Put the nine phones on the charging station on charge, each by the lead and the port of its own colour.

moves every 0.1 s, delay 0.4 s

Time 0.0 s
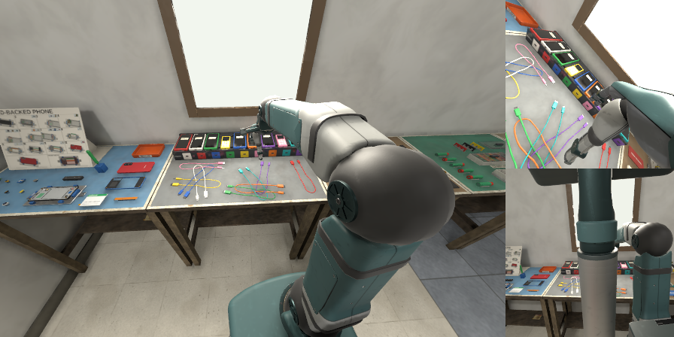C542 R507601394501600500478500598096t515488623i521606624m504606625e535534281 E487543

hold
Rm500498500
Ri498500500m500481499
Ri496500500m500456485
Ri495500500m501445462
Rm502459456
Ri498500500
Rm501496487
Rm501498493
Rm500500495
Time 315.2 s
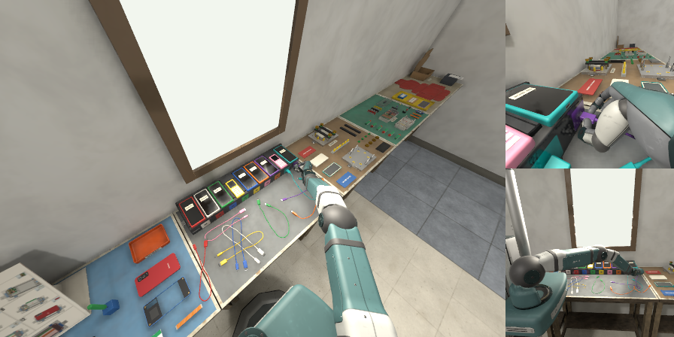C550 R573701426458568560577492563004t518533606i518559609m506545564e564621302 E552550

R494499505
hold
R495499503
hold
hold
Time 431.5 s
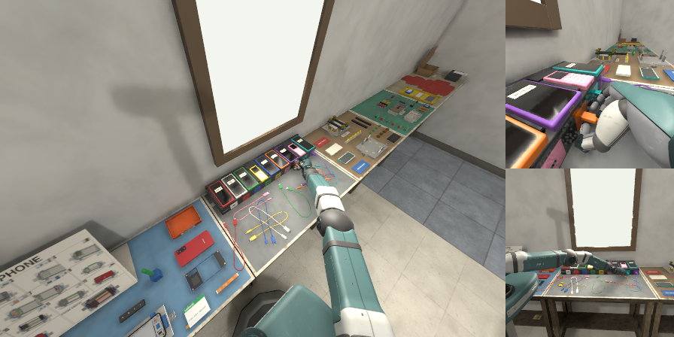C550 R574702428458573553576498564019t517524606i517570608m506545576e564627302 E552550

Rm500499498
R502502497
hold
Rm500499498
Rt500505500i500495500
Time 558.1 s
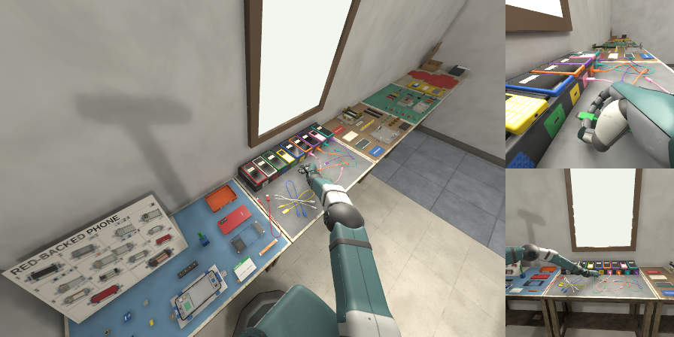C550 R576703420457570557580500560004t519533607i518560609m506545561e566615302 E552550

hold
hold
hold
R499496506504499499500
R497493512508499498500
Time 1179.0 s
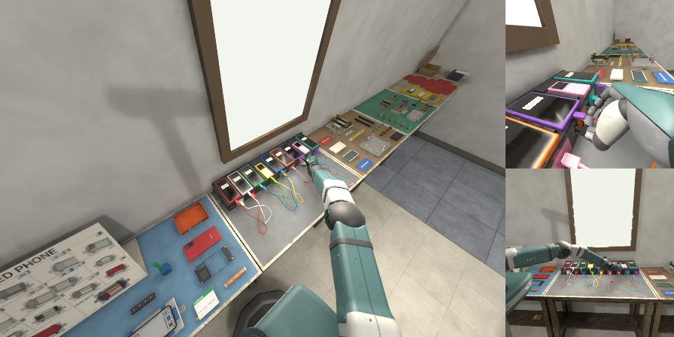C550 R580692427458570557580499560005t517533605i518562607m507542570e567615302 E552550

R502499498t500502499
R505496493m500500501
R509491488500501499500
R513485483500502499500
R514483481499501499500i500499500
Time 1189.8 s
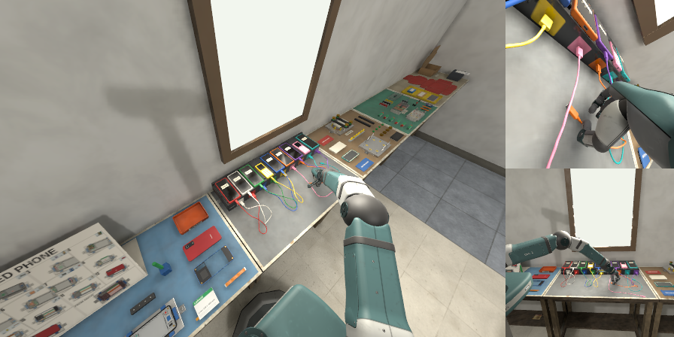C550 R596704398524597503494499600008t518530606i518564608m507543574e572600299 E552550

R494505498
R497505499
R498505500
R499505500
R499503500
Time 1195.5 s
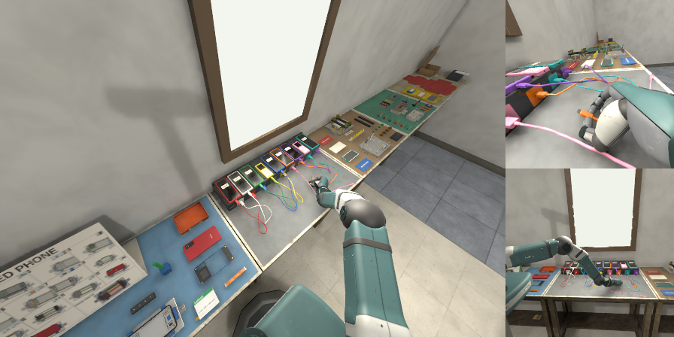C550 R594708403464565567587498550000t518536605i519557607m507544562e575607300 E552550

R497504502501500501500t501511495i502490495m500501501
R496502503t502519489i504483489m500500502
R494501506t503524484i505478484
R492501508t503525484i505477484m500500501
R491501508500499501500m500501500
R491502507500499501500
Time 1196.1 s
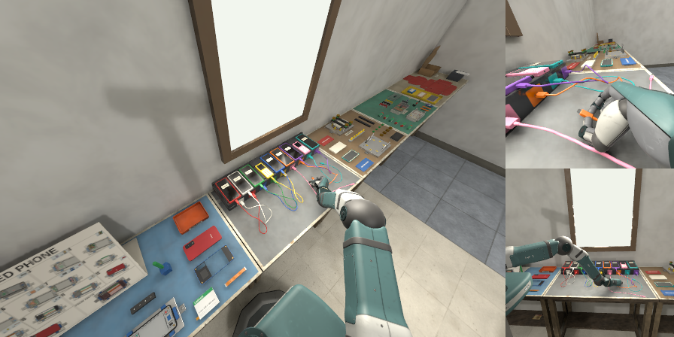C550 R594707403464565567587498550000t518536605i519557606m507544562e574607300 E552550

R492503506t504524484
R494504504
R496504503t503518490i503483489m500500502
Rt502505498i501495497m500498504
Rt501495502i499504501m500499509
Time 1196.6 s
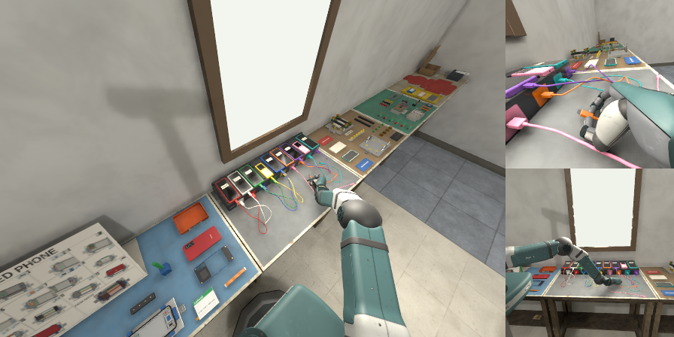C550 R590707406462564567586498551000t517537605i519557607m507545563e573609300 E552550

Rt501494503i499506501m500499506
Rt500494502i498505501m500500506
R498504501500500501500t500495501i499503500m500500505
Rm499501506
Rm499501506
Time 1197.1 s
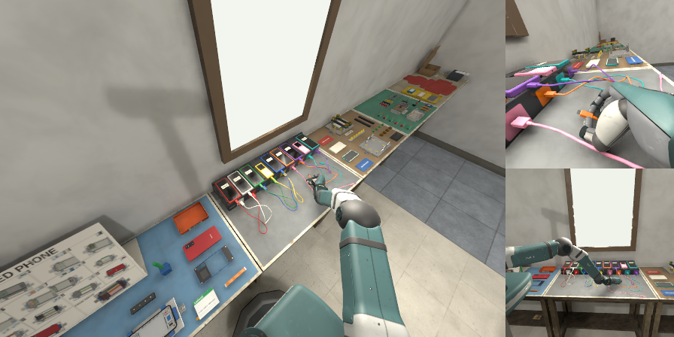C550 R590707407462564566586498551003t518534606i518561608m507542569e573609301 E552550

R499504501t499499500m500502506
Rt499503499i500497499m500502502
R498504501t500508497i501493497m500501499
Rt501513494i502488494m500500497
Rt500499501i500502501m500501501
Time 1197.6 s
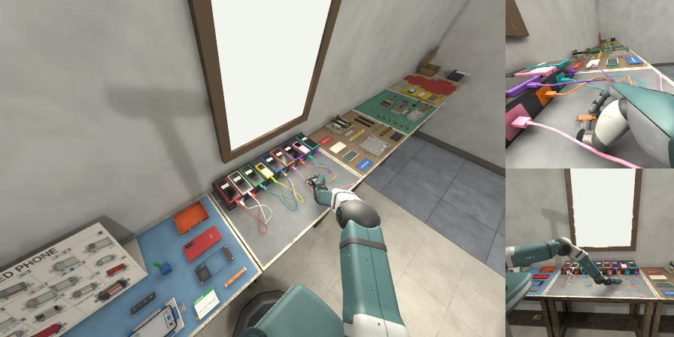C550 R590707407462564567586498551007t518530606i518563608m506542574e573609301 E552550

Rt499496502
Rt499495502i499504502
Rm500502503
Rt499497501i499500500
Rt499497501
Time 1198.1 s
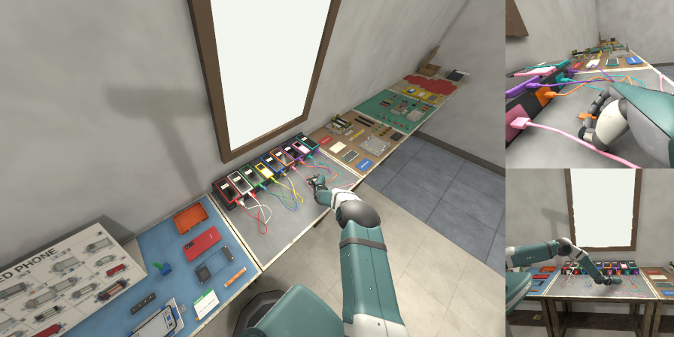C550 R590707407462564567586498551004t518533606i518562607m506542572e573609301 E552550

Rm500502503
hold
R498504502499499500500t499498501m500502503
R498503505497498499500i500499500m500502503
R498504506497498498500m500502503
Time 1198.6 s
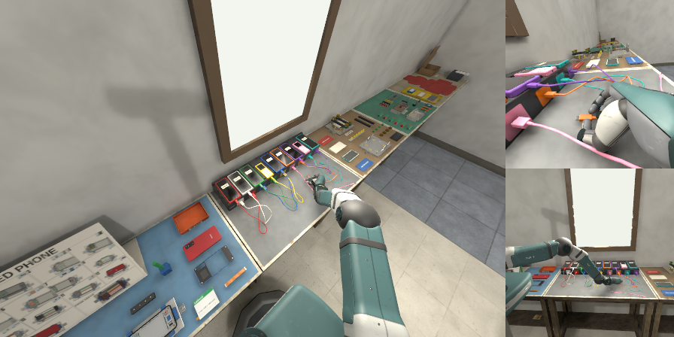C550 R590707407462564567586498551007t518531606i518563608m506543573e573609301 E552550

R497505506497498499500
R498506503t499500501
R498506503
Ri500501500
Rt499500501
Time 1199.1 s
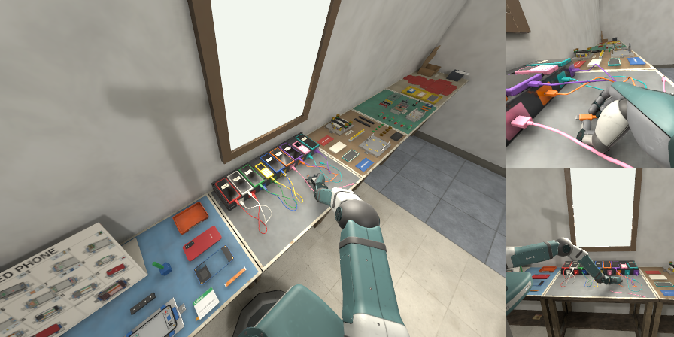C550 R590707408462568563585499553008t518530606i518562608m506544575e572609301 E552550

Rt499501501i500499500m500500501
R499507502t499505501i500496501m500499500
R499509502t499505500m500499499
R499511501i500495500
Rt499500499i500499500
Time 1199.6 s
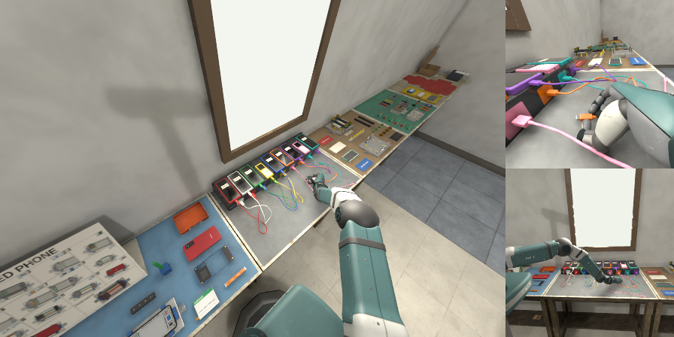C550 R589707409462568563585499553008t518531606i518562607m506545575e572610301 E552550

R498512500t499502498i501497499m500500499
R498512500499500500500t499505497i501495498m500500497
R497512500m500500497
Rt499505498i500495498m500500497
Rm500500497
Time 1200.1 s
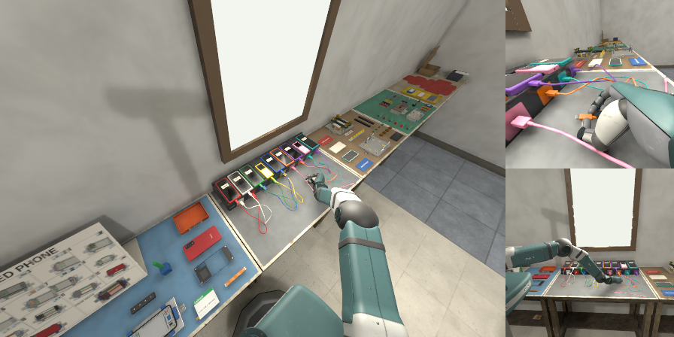C550 R590708409462568563585498553004t519533606i519559607m506543573e572611301 E552550

Rm500500497
hold
R496512499t500510496i502491496m500500497
R497513499t501516492i503485492
Rt500518490i503483491m500500497
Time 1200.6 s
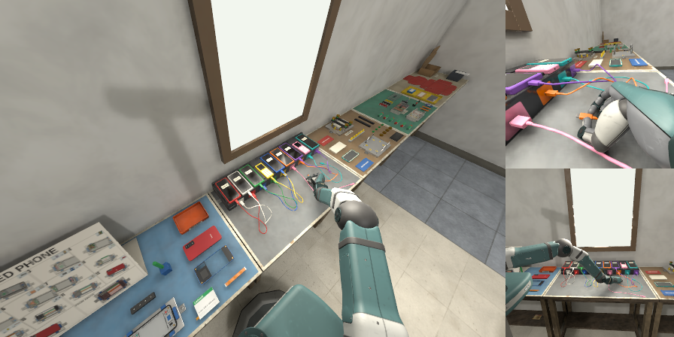C550 R590708409462568563584497553002t519534605i519558606m506544569e572611301 E552550

Rt500518490m501500497
Rm501500497
Rt500519489i503483490m501500497
hold
hold
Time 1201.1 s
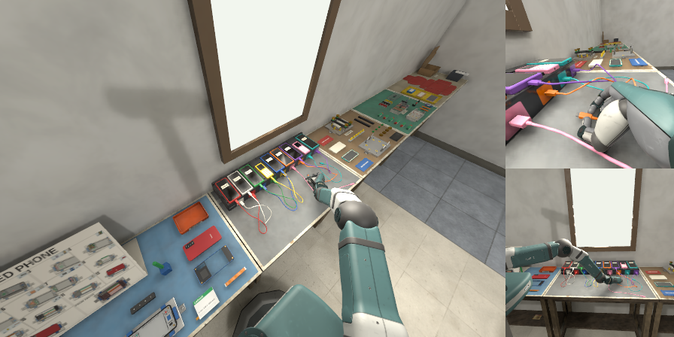C550 R590708409462568563584497553002t520535606i519558607m506545566e572611301 E552550

hold
hold
hold
hold
R500501501500500500500i503484491m500500499
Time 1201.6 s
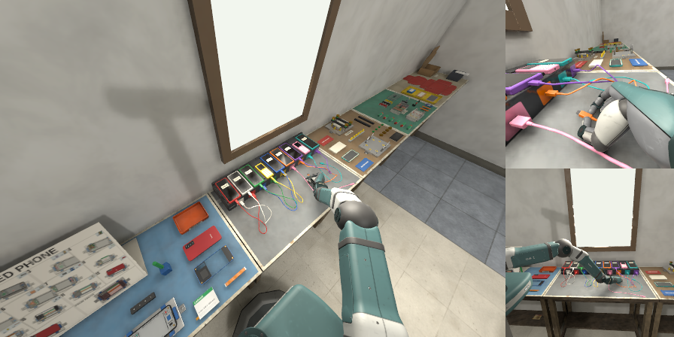C550 R590708410462568563584497553002t520535606i519557606m506545564e572611301 E552550

Rt499512493i502490495m500499501
Rt498503498i500499499m500499504
Rt498497501i499505501m500500506
Rt498496501i499505501m500500506
Rt498495501i499505501
R499503500499500500500t498496501i499504501m500500505
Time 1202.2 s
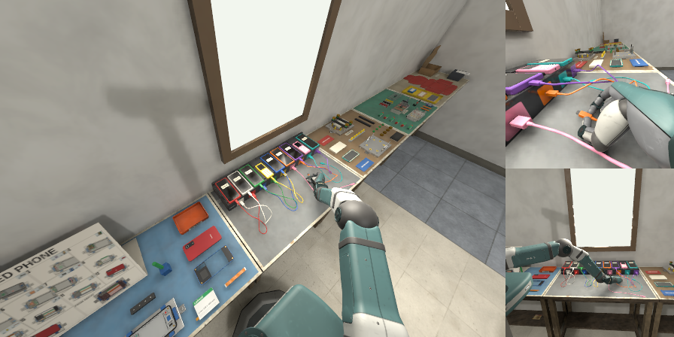C550 R590707409462568563584497554001t519535606i519558607m506544566e572611301 E552550

R497505498498499500500m500500505
R495507497496499500500t497497501m499500505
R494508500496499500500m499500504
R494508502496499500500t499503499i500495498m500500499
R495508502t501509497i502489496m500500497
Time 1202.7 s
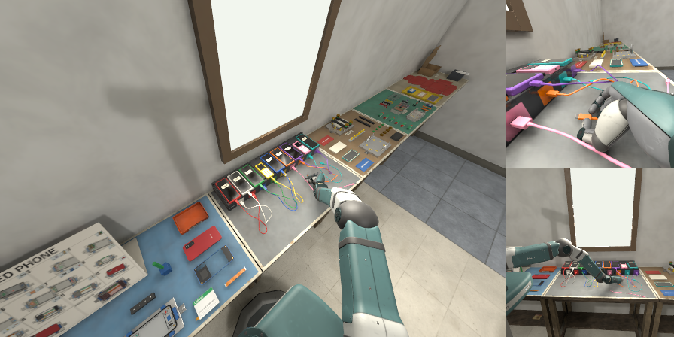C550 R590707409462568562584497554007t518532606i518564608m506544574e572610301 E552550

Rt502516493i503483492
Rt502516492i503485492m500500497
Rt501511495i502489495m500500497
Rt500507497i501492498m500500497
Rt499503498i500496499m500500497
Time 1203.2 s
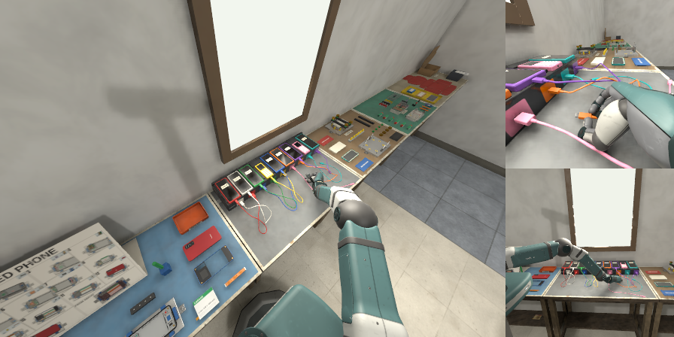C550 R588708410462571559583499555002t519535604i518560605m506544573e572610301 E552550

Rt499502499i500497500m500500497
Rt499501500i500498501m500500497
R497505500t499500500i500499501m500500497
R497502500t499499501i500500502
R497500500m500500501
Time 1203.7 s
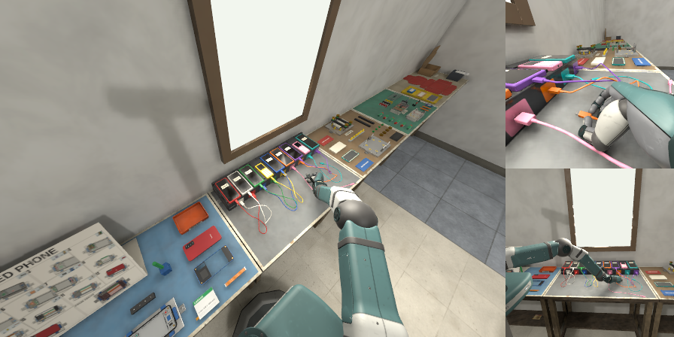C550 R588708410462571559583499555001t519536605i518560605m506544568e572610301 E552550

Rm500500502
Rm500500503
Rm500500503
Rm500500503
R499501500500500500500m500500503
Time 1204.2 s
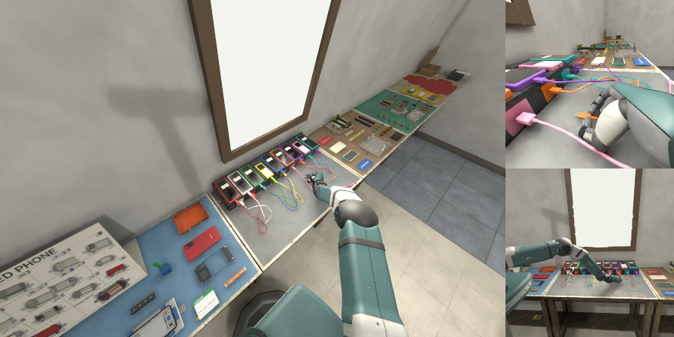C550 R588707409461571559583499555002t518535606i518560607m506544567e571609301 E552550

hold
R500500501t499499500
R500498501t499498500i499501500m500500502
R500496500t499496501i499503500m500500502
Rt500496500i499504500m500500502
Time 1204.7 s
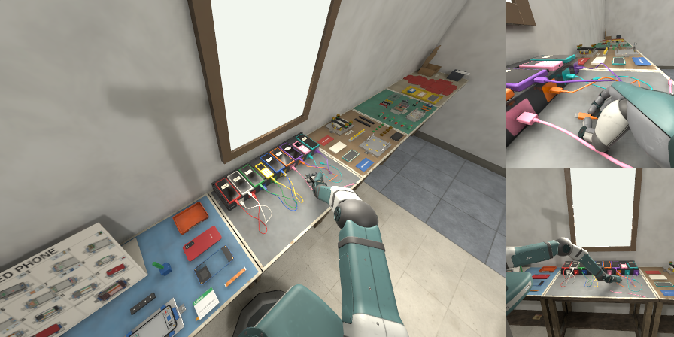C550 R588707409461571559583499555002t518535606i518560607m506544571e571609301 E552550

Rt500497500m500500502
hold
hold
hold
R498500502
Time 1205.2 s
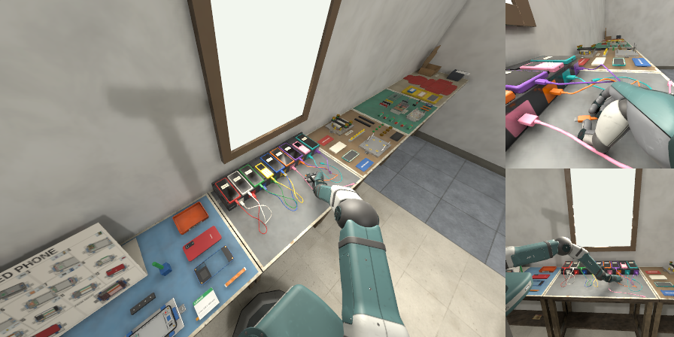C550 R588706409461571559583500555008t517531606i518564608m506544573e571608301 E552550

R497500504500499499500
R496500505500498498500
R496499505
hold
hold
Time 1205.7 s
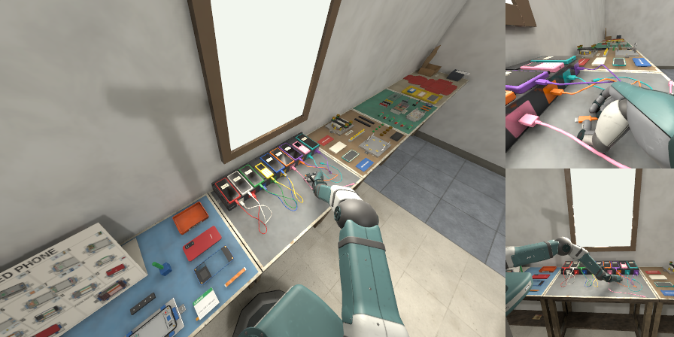C550 R587706410461571558583499556009t518530606i518564608m506543574e571609301 E552550

R500500500
hold
R500500500499499499500
R500500500496497497500
R501500500493495495500
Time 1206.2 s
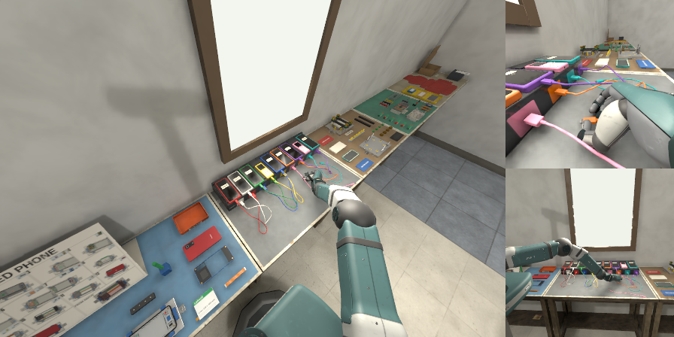C550 R586706411461571558582498557009t518530606i518564608m506543574e570610301 E552550

R501501499492494494500
R501501499493495495500
R500502500496497497500
R500503500
hold
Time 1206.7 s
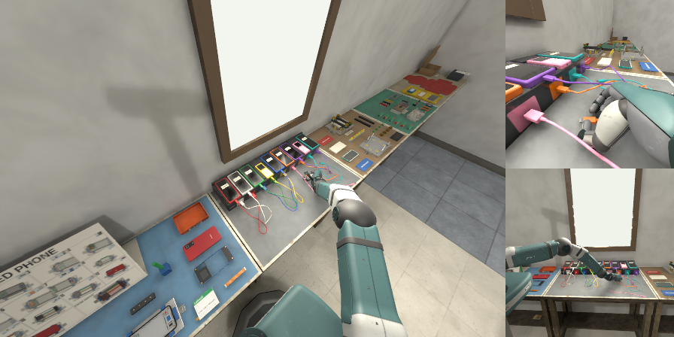C550 R586707411463579548578498563009t518530606i518564608m506543574e571610301 E552550

hold
R500503500t500504501i501495500
R500505500
R500506500
R500507500i500495500
hold
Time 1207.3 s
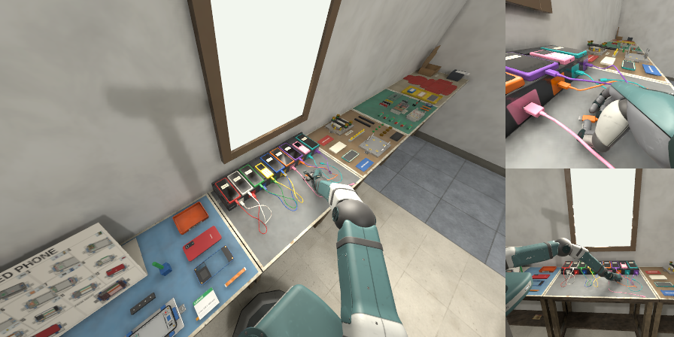C550 R587708411464581546577498564009t518530606i518564607m506543574e571610301 E552550

R500508500t498498500i500495500
Rt499501499i500498499
R500509499t499505498i501495498m500500498
Rt500509496i502493496m500500497
Rt499509496i501492496m500500497
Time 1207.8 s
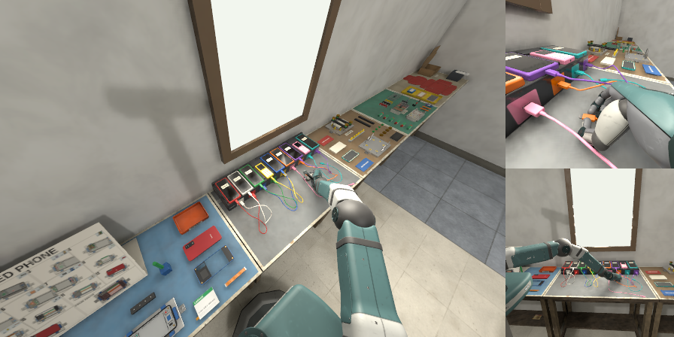C550 R587708411464581546577498564003t519533606i518558608m506543574e571611301 E552550

R499509499m500500497
Rm500500497
Rm500500497
hold
Rm500500497
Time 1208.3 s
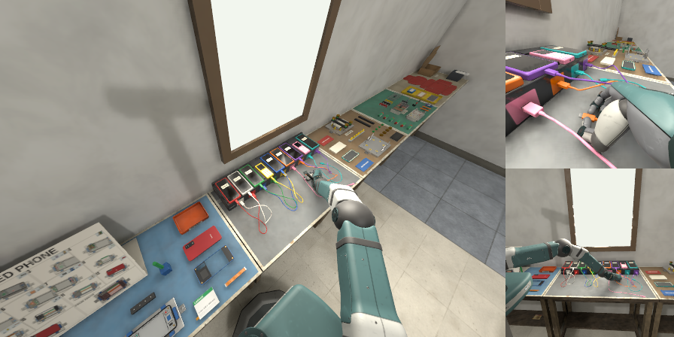C550 R587708412464581547577498564002t520534605i519557606m506544571e571611301 E552550

R500501501500500501500
R500504499502503503500t499509496i502491496m500500497
R500506497505505505500
R499506495507506507500i502491496m500501497
R499506496508506507500
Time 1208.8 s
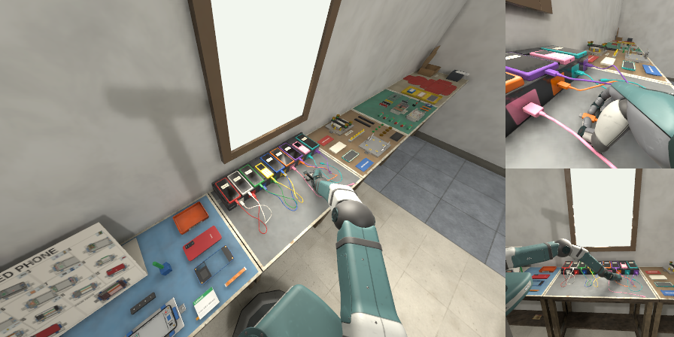C550 R587708412464581547577498564002t520534605i519557607m506544567e571611301 E552550

R499506498509506507500
R499507498509506507500
R499507498506504505500
hold
hold
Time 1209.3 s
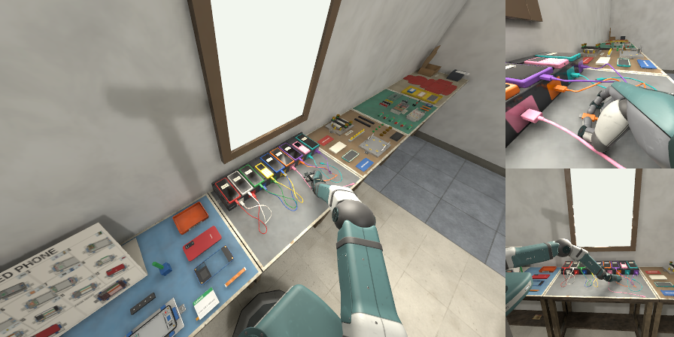C550 R587708411461571558582498557002t519535605i520558607m506545563e571611301 E552550

R499507499t500511494i501488493
R499508499t501517491i502483490
R499510499i503483489
Rt501518490
Rt501518490i503482489
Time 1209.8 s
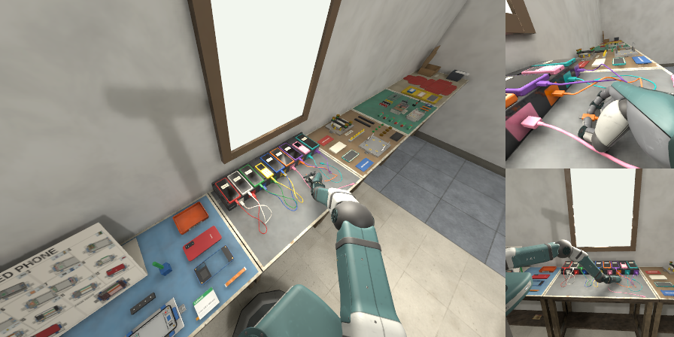C550 R587708411461565565585498553002t519535606i520558608m506545563e571613301 E552550

hold
hold
R500501500
R499501499
R498497499
R498493498500500500500
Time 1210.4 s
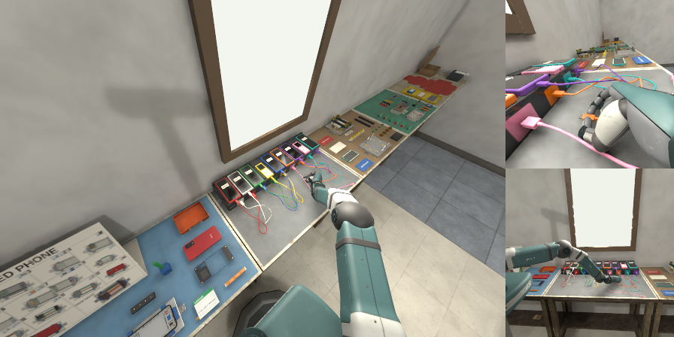C550 R587707412461565565585498553001t519535606i519557608m506545563e571613302 E552550

R498487500499499500500t501516491i503484490
R498483501499499499500t501512494i502488493m500501499
R498479502499499499500t500509496i501491495
R497478501499499499500
R497477501498499499500
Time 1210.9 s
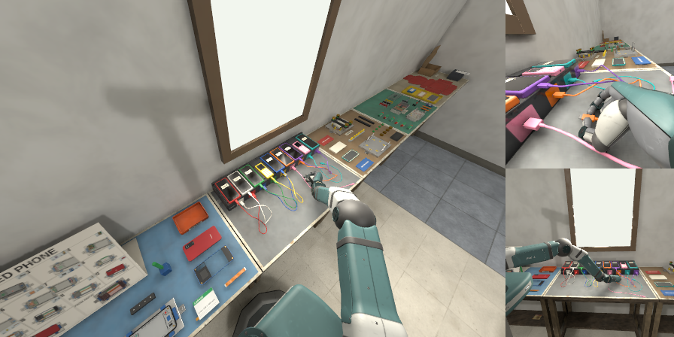C550 R586705410460566564585499553001t518535606i519557608m506545563e571609301 E552550

R497479501498499499500m500500501
R498485501
hold
R500500500
hold
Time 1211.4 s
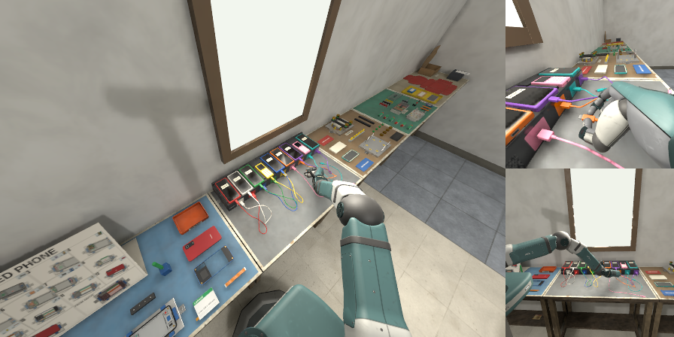C550 R585694411460568562583499555002t517534607i518557609m506546562e570599299 E552550

B499500500
B490500500
B475500499
B462500499
B458500499
